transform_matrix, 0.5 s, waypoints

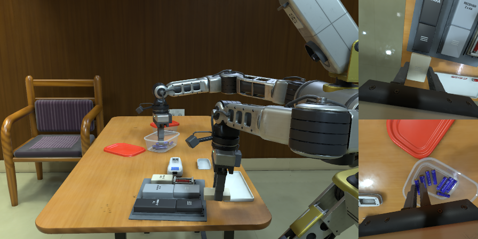R 522 -445 44, 0 0 -100, 12 -99 0, 9. L 405 75 64, 10 -2 -99, -16 -99 0, 45. Base. Camera 593 825 438, -11 -97 -23, -99 12 0
right matrix: 0.992 0.122 0.001 0.522 0.122 -0.992 0.001 -0.445 0.001 -0.001 -1.000 0.044; gripper: 0.009
left matrix: 0.982 -0.161 0.100 0.405 -0.160 -0.987 -0.017 0.075 0.101 0.001 -0.995 0.064; gripper: 0.045
base: 0.000 0.000 0.000

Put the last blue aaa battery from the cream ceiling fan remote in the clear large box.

right matrix: 0.993 0.120 -0.001 0.522 0.120 -0.993 0.001 -0.445 -0.001 -0.002 -1.000 0.032; gripper: 0.006
left matrix: 0.982 -0.158 0.099 0.405 -0.157 -0.987 -0.018 0.074 0.101 0.002 -0.995 0.064; gripper: 0.035
